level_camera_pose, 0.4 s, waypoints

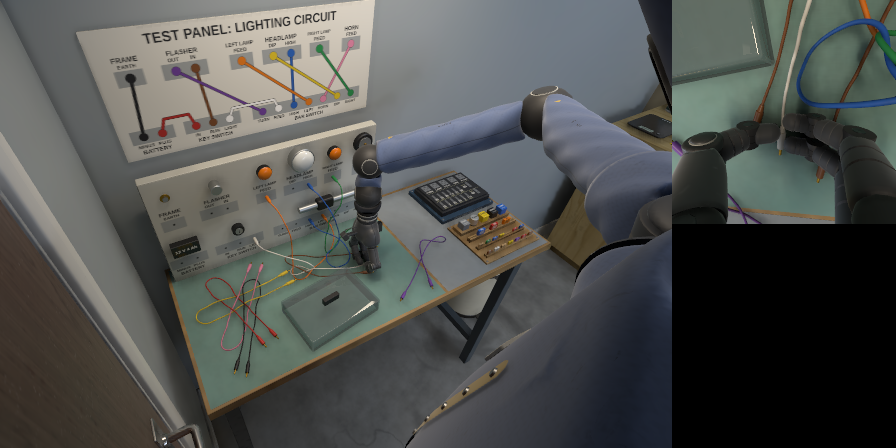R 117 909 803, 4 99 -11, -39 11 91, 2, tips 0 -16 159, 15 7 160, -15 11 159. Base. Camera 912, 2 68 74, 100 -3 0
R529727451504599489461511591002t500500500i500500500m500500500 B500500500

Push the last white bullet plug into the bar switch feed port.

R529728450504599489461511591000t500504498i500498499m500499500
